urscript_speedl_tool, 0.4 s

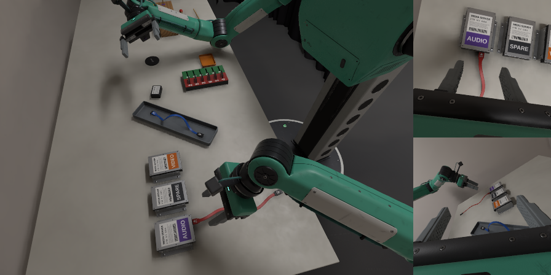R -219 408 649, 22 7 -97, -90 39 -18, 110. L 0 534 167, -52 85 -12, -23 0 97, 60. Camera 647, -2 82 57, 100 2 0

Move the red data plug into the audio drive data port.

halt
